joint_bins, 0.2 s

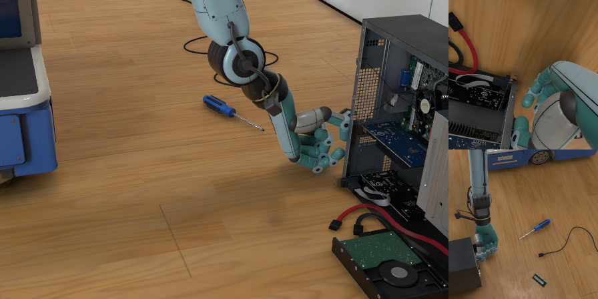R joints -76 96 37 27 -15 -23 -158, 431 765 65, 23 96 -18, -20 -13 -97, 7, tips 20 38 128, 21 74 130, 7 51 88, -12 48 78, -25 46 71. Camera 1283 236 573, -83 29 -47, 32 95 3

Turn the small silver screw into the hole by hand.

128 123 131 131 128 127 127 18 128 128 128 128 128 128 128 128 128 128 128 128 128 128 128
